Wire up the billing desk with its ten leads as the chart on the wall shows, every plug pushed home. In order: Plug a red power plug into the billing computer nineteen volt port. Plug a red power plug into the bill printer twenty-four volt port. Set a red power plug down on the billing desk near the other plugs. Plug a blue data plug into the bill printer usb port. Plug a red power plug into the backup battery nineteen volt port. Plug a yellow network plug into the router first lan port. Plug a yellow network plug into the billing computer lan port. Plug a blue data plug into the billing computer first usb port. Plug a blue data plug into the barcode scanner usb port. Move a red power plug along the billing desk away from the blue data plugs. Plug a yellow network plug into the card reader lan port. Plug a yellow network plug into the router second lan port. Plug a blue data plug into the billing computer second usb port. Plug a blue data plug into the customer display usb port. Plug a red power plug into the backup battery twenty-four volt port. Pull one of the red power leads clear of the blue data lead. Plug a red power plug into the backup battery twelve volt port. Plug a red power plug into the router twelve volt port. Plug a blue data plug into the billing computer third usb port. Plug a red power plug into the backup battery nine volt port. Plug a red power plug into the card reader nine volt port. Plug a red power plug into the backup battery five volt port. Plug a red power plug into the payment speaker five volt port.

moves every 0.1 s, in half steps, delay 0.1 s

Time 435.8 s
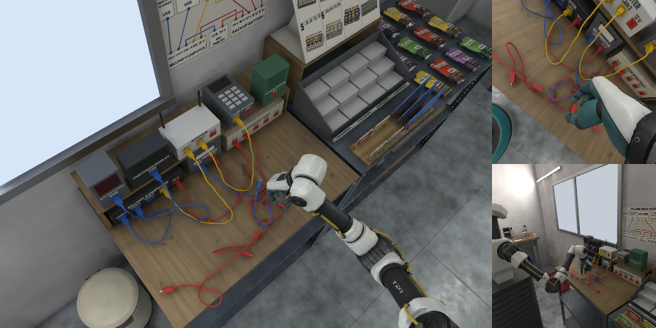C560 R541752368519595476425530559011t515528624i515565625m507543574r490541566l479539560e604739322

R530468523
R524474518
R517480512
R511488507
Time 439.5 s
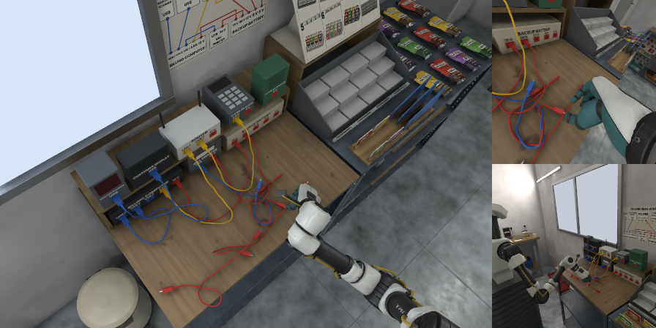C560 R551764374470594516547501588013t515527624i515566625m507543574r490541566l479539560e610755299

R500514498
R500510498
hold
hold
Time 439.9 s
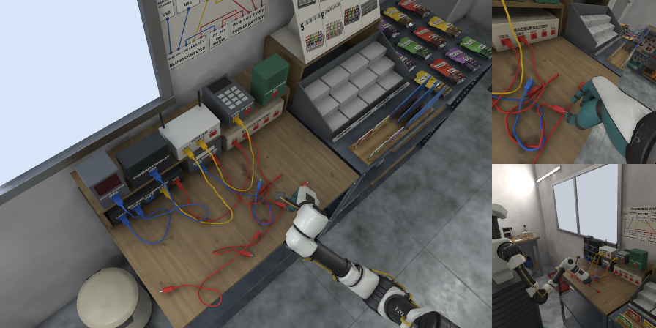C560 R551767374470594516548500588013t515527624i515566625m507543574r490541566l479539560e610756298

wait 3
R490500501
R482504506
R475508509502498500500
R475512511502496500500
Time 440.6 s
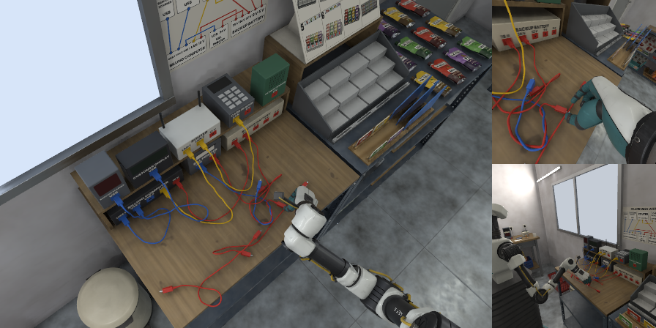C560 R548768375470594516548500588013t515527624i515566625m507543574r490541566l479539560e606756297

R479518508502496500500
R484520506
R490520501500498500500
R496518500
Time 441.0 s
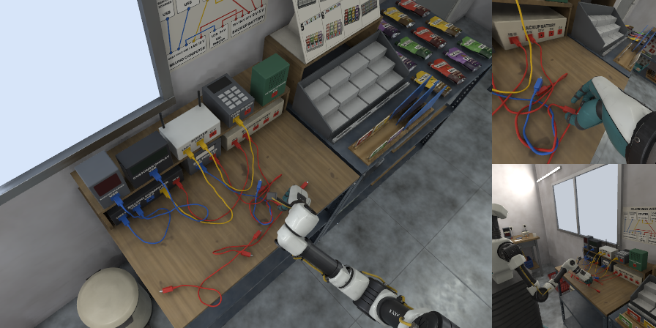C560 R545772377470594516546500589013t515527624i515566625m507543574r490541566l479539560e603757296

R500514498
R500510498
R500504498
hold
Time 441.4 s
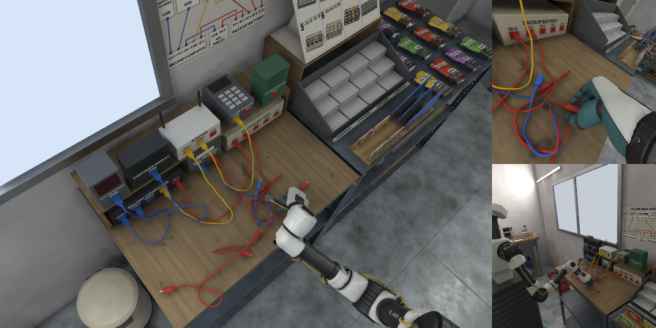C560 R544775377470594516545500589013t515527624i515566625m507543574r490541566l479539560e603758295

hold
Rt500505500i500496500
hold
Ri500495500
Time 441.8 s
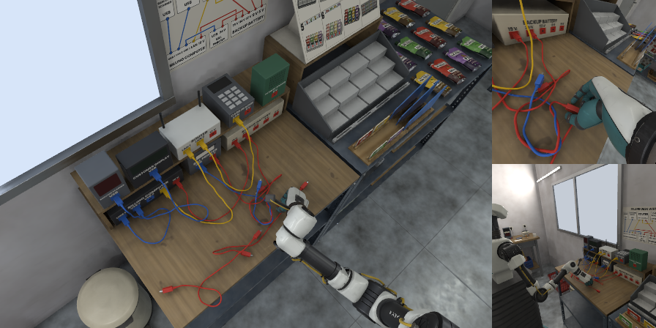C560 R544775377469594516545500589009t516529625i515563625m507543574r490541566l479539560e603757295

Rt499505500i500495500
Rt499505500i500495500
Rt499505500i500495500
Rt499507499i500495500
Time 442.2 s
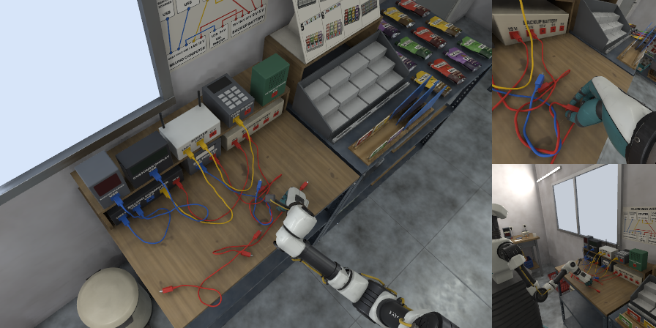C560 R544775377469594516545500589004t516532625i516559626m507543574r490541566l479539560e603757295

Rt500507498i501495498
Rt501517494i503486494m500500498r500500498l500501498
Rt502525490i505477489m500500497r500500497l500500497
Rt502528488i505475488m500500497l501500497
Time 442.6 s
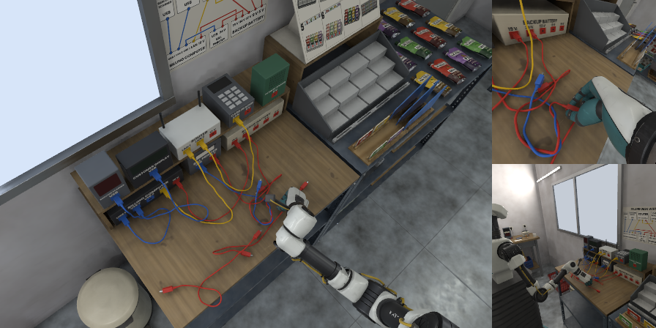C560 R544775377469594516545500589001t516534625i516557625m507543573r490541565l479539559e603757295

Ri505474488m500500497r500500497l501500497
Rm500500497r500500497
Rt502526489m500500497l500500498
Rm500500497r500500497l500500498
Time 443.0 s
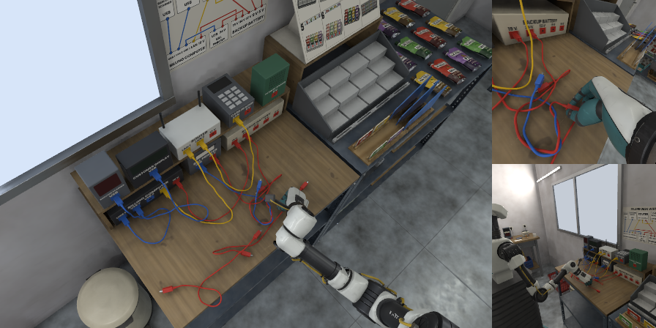C560 R544775377470594516545500589000t516535624i516557625m507544569r491541560l479539555e603758295

R498498498
R492496503m500500497r499501497l500501498
R484492506500502500500
R480480506500508500500t502523491i504477490m500500497l500501498
R480466502500516500500t501515495i502485494m500500497r500501498
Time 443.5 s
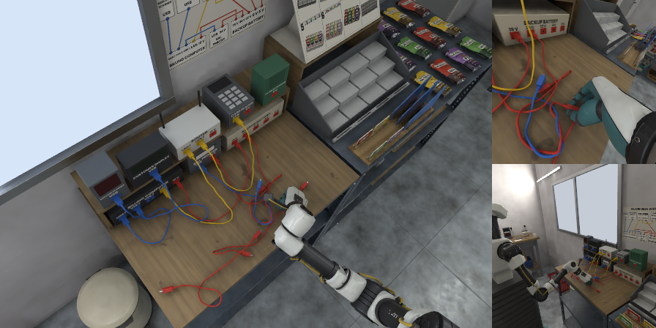C560 R543775378470594516546500589000t516535624i516557625m507544566r490541558l479540553e601757295

R480456498502524500500t501511496i502488495m500501498l500501499
R477454492502528500500r500501499l500501499
R470464483500532500500t501512496m500501499r500502499
R467478473500536500500i502488496
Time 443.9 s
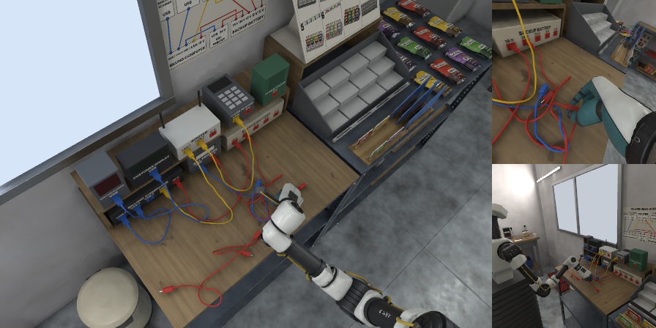C560 R539768378472594521558499581002t515534624i516557625m507545563r490542556l478541551e589756295

R465490469500538500500t501514496i502487496
R469498469500538500500t502513496i502488496
R473502473500536500500
R480504476500532500500
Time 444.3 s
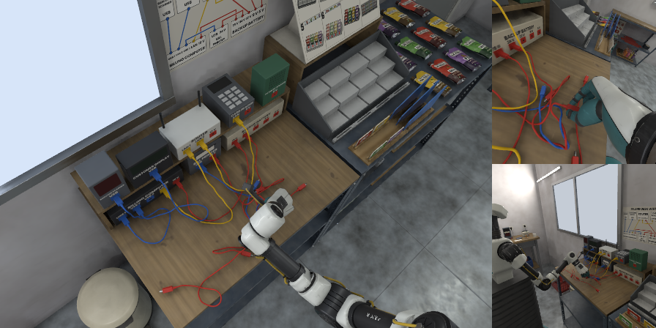C560 R532766373478594527577500564002t516535624i516557626m507545562r490544555l478541551e574754291

R484502481502528500500
R489502487500522500500
R493500491500516500500
R497498492500512500500
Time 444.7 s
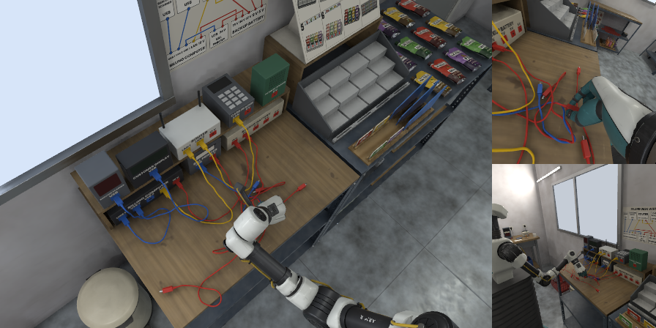C560 R529767370485594531589500545002t516535624i517557626m507545562r490544555l478541551e565751289

R499498494
R500498496500504500500
hold
hold
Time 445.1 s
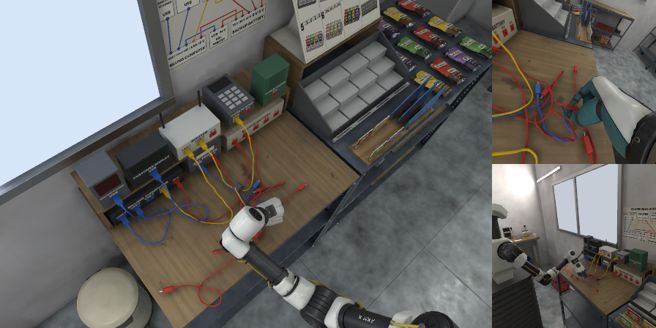C560 R528768369486594532591500541002t516535624i517557626m507545562r490544555l478541551e564750289

hold
hold
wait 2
R493494495500502500500
R485492491
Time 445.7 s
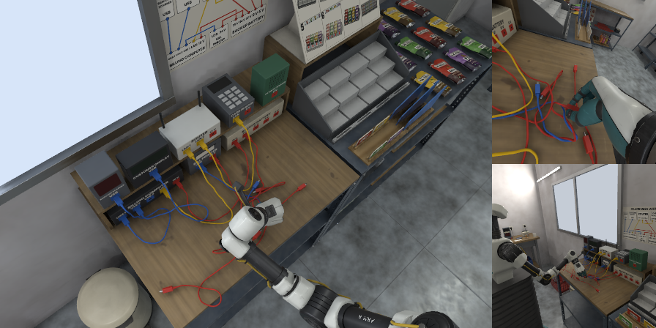C560 R528768369486594532591500541002t516535624i517557626m507545562r490544555l478541551e564750289

R477490490500504500500
R475490488500504500500
R471490487500506500500
R470492485
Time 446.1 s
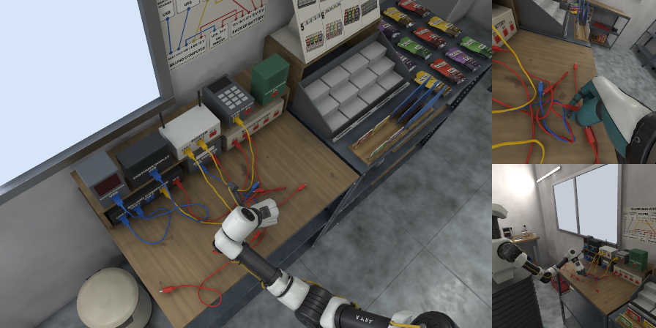C560 R523766367487594532593500538002t516535624i517557626m507545562r490544555l478541551e559747289

R470494485500504500500
R477496486
R483498490500504500500
R489498493
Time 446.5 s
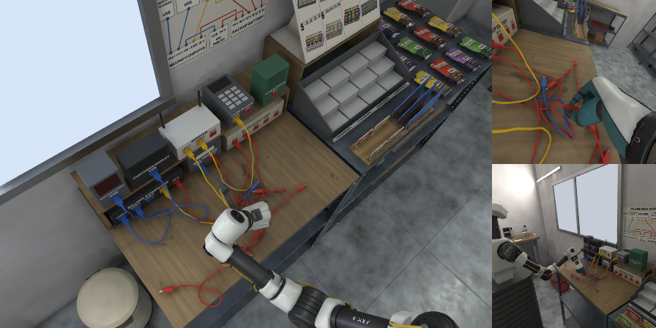C560 R518766365488594532594500535002t516535624i517557626m507545562r490544555l478541551e555745287

R493496495
R496496496
hold
hold
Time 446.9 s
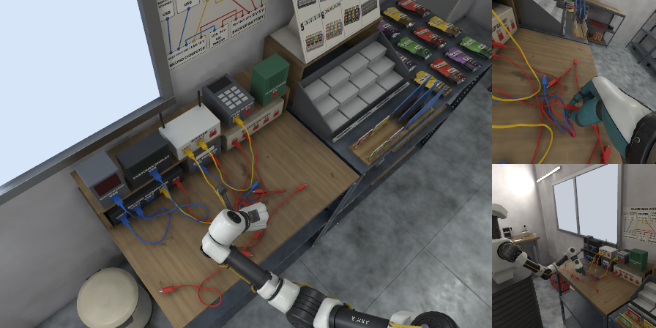C560 R517766365488594532594500535002t516535624i517557626m507545562r490544555l478541551e554744287

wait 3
R502496498500494500500
R502494498500488500500
R504494498500478500500
R506494499502472500500
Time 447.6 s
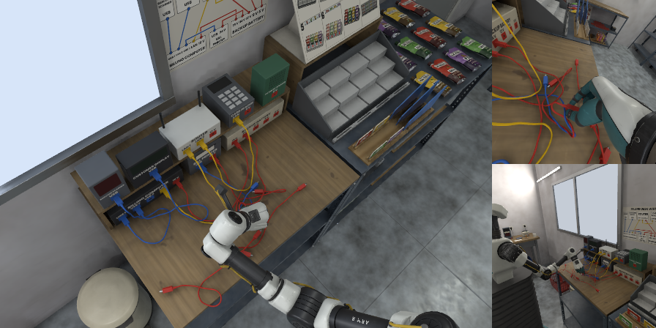C560 R517766365487594531592500540002t516535624i517557626m507545562r490544555l478541551e555746286

R508494501502466500500
R508492503500462500500
R508490503500460500500
R508490501500460500500
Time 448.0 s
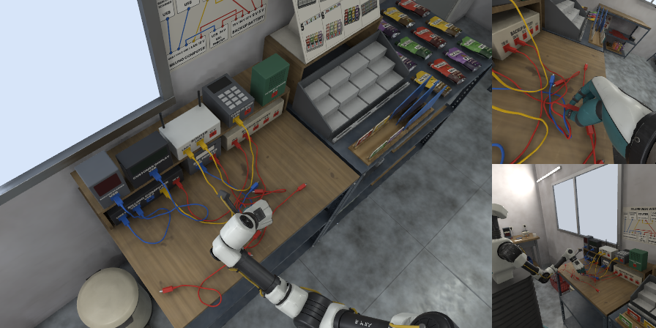C560 R518765365480594527579499561002t516535624i517557626m507545562r490544555l478541551e562751284

R508490503500458500500
R508490503500458502500
R509492505502460502500
R507492505502460500500
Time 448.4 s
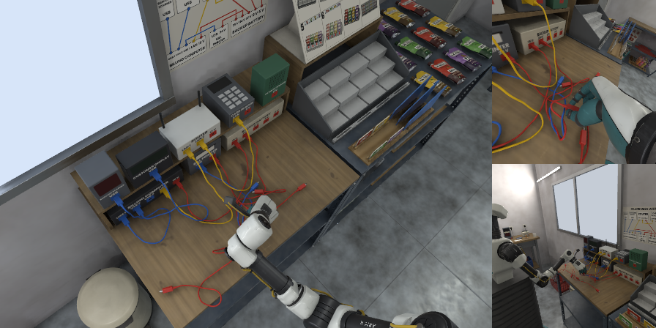C560 R519764366472594520558500582002t516535624i517557626m507545562r490544555l478541551e570755284

R507492505500460500500
R505492506500460500500
R503494506500458500500
R503492506500460500500
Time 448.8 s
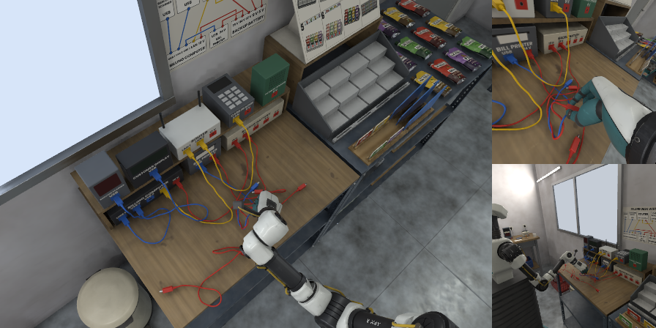C560 R520763368468594512533499595002t516535624i517557626m507545562r490544555l478541551e578757288

R503492506500460500500
R501492506500458502500
R499494508500458502500t500515495i502486495
R499494508500460500500
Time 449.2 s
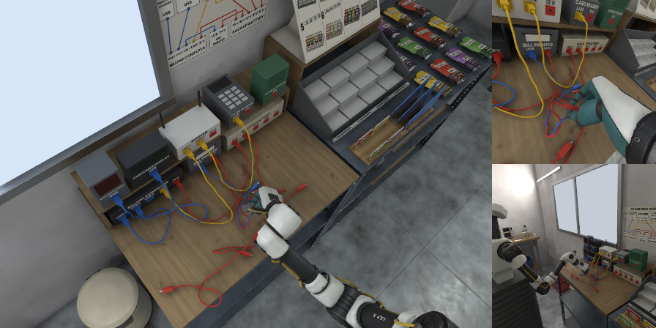C560 R520763369466594503508499600002t516535624i517557626m507545562r490544555l478541551e585757293

R499494506500460500500t501517494i502484493
R496494504500460500500t501515495i502485494
R496494504500460500500i502486495
R495494507500460500500t501513496i502488496
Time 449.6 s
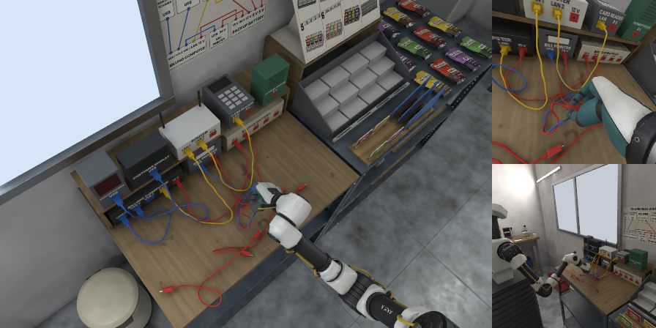C560 R520762370467594492476499597002t515535624i516557625m507545562r490544555l478541551e596753303

R495496507500460502500t502516495i503485495
R492496505500460502500t502518494i503482493
R492496503500460500500t502521492i503479491
R492494503500458500500t503523491i504477490
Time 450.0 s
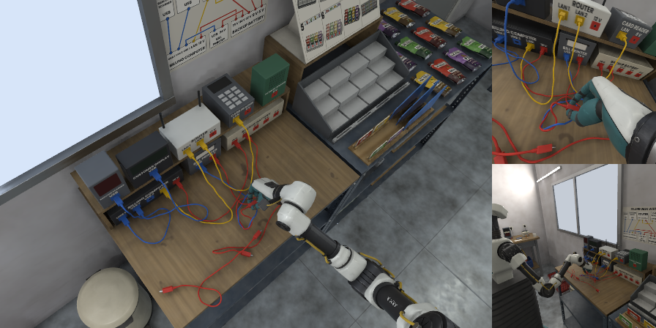C560 R518762372470594484452499588001t515535624i517558626m507545562r490544555l478541551e601750309

R492496501500460500500t503525490i502475488
R492498501500460502500t507526489i497475487
R490496499500458502500t509523491i504477489
R492496501500460500500t508521492i504481492
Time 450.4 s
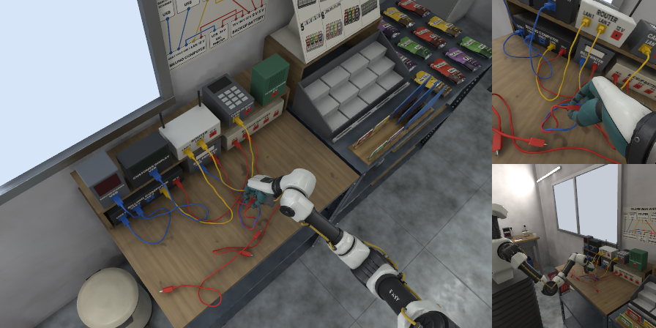C560 R517763372476594475426499568000t513535624i516557625m507545562r490544555l478541551e601744316

R492496499500462500500t506519493i503483493
R492496499500466500500t503517494i502485494
R494496499500470500500t502513496i497488495
R496496496500476500500
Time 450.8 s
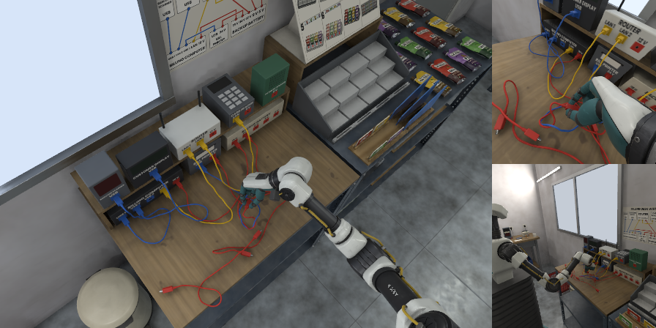C560 R515762372484594470411499546001t517535624i517557626m507545562r490544555l478541551e596740320

R498496496500482500500
R498496496500488500500
R500498498500494500500
R500496498500496500500
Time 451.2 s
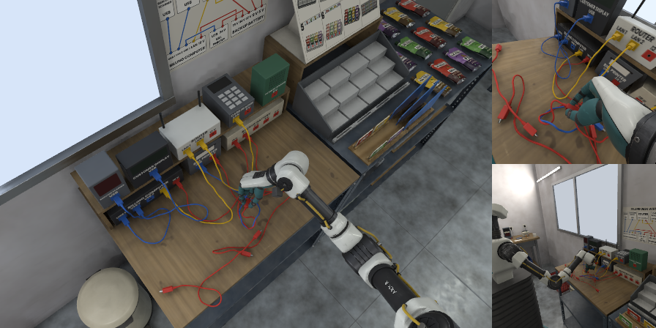C560 R515763372488594468406500535002t517535625i516557625m507545562r490544555l478541551e594739322

hold
hold
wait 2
Rt500513496
hold
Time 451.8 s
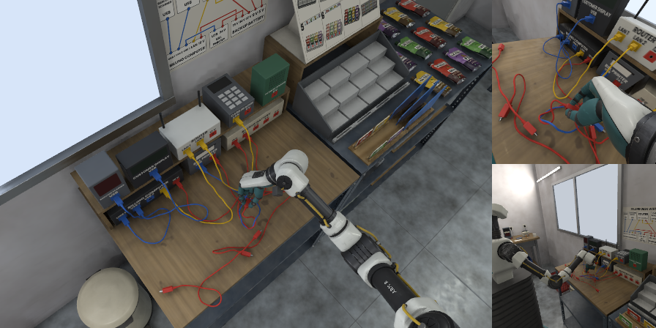C560 R515763372488594468406500534002t517535625i516557625m507545562r490544555l478541551e594738322

hold
R503502494500506500500
R509510489500514500500
R515518484500520500500
